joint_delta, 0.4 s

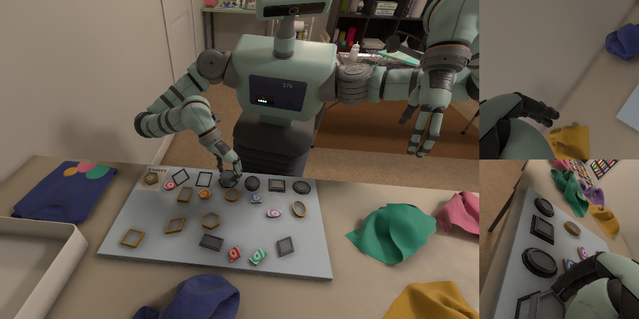R joints 56 47 -28 131 102 -101 35, 432 -75 48, 0 1 -100, 33 94 0, 40, tips 12 11 105, 17 63 105, 3 64 105. L joints 97 95 -34 118 133 -118 89, 480 291 306, 0 0 -100, -100 0 0, 81, tips 13 10 103, 18 -89 104, 3 -90 105. Torso joints 117. Base. Camera 925 90 560, -73 -20 -66, -28 96 2

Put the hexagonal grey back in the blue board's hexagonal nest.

R486491491489486505474485t500505500i500497500m500499500 B500500500
